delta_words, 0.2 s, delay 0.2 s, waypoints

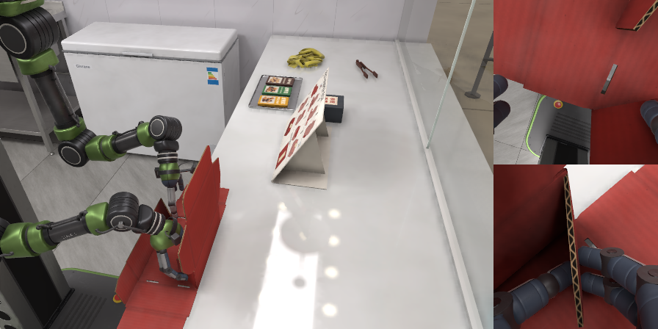R -175 839 654, 38 84 -39, -73 1 -68, 0, tips 0 -6 141, 12 9 145, -12 9 143. L -233 814 913, 4 100 3, 6 3 -100, 110, tips 0 64 145, 12 -63 147, -12 -63 146. Base. Camera 1661, -1 60 80, 100 1 0

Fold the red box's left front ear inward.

R down 9 tipaway 0t500506497i500493497m500495499 L cw 1 tipleft 1 open 1t500500501i500500500m500500500 B500500500
